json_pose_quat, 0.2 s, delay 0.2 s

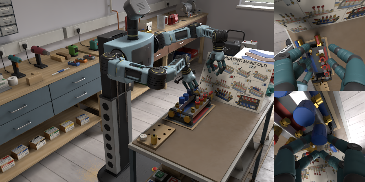R 362 192 121, 19 34 -92, -87 50 1, 27, tips 19 -21 131, 19 21 130, -19 6 126, -19 -8 126. L 463 281 230, 0 0 -100, 97 -26 0, 37, tips 19 27 131, 19 -27 131, -19 -26 131, -19 27 131. Base. Camera 996 -1211 889, -54 71 -46, 80 60 -2
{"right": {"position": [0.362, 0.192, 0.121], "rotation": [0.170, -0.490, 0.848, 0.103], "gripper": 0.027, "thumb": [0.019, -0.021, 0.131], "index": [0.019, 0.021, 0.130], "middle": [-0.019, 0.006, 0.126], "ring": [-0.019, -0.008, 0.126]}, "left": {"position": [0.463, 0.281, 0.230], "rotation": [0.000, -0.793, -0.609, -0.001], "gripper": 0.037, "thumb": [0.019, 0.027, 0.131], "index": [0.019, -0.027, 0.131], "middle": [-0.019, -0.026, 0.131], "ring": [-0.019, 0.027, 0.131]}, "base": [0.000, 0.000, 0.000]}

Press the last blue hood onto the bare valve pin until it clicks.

{"right": {"position": [0.361, 0.191, 0.110], "gripper": 0.012, "thumb": [0.019, -0.010, 0.127], "index": [0.019, 0.002, 0.123], "middle": [-0.019, 0.005, 0.125], "ring": [-0.019, -0.006, 0.126]}, "left": {"ring": [-0.019, 0.026, 0.131]}}
